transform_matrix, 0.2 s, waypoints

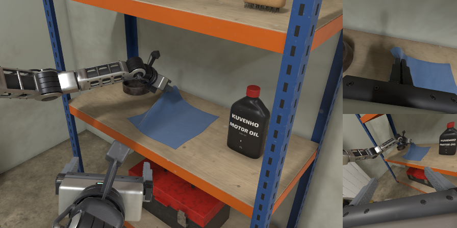R 421 -48 851, 1 96 -28, 99 -4 -12, 110. L 568 647 640, 57 50 -65, 66 -75 0, 2. Camera 491 -479 1220, 7 85 -52, 100 -8 0
right matrix: 0.127 0.992 0.009 0.421 0.279 -0.044 0.959 -0.048 0.952 -0.119 -0.283 0.851; gripper: 0.110
left matrix: 0.490 0.658 0.571 0.568 0.425 -0.753 0.502 0.647 0.761 -0.003 -0.649 0.640; gripper: 0.002

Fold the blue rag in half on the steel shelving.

right matrix: 0.127 0.992 0.009 0.421 0.279 -0.044 0.959 -0.048 0.952 -0.119 -0.283 0.850
left matrix: 0.484 0.645 0.592 0.592 0.411 -0.764 0.497 0.622 0.772 0.003 -0.635 0.661; gripper: 0.003
